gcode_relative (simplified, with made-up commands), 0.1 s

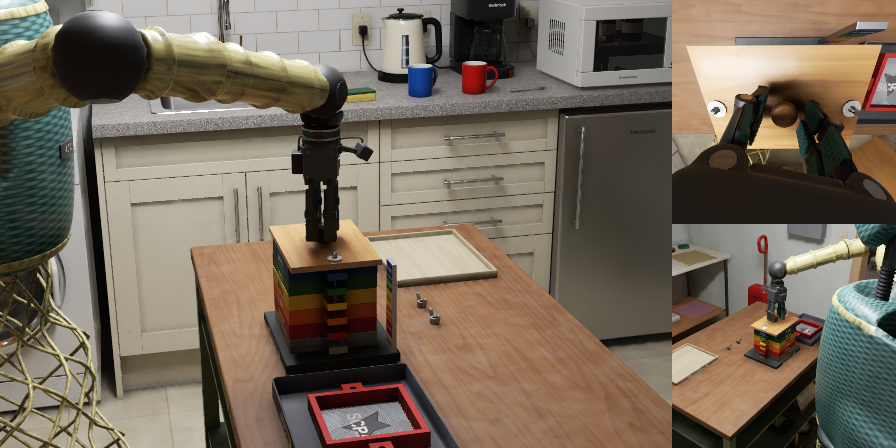R 685 -122 215, 0 0 -100, 4 -100 0, 48. Base. Camera 900 -1758 771, -11 94 -32, 99 11 -2

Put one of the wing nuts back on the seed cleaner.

G91 G1 X0.2 Y-0.4 Z7.6
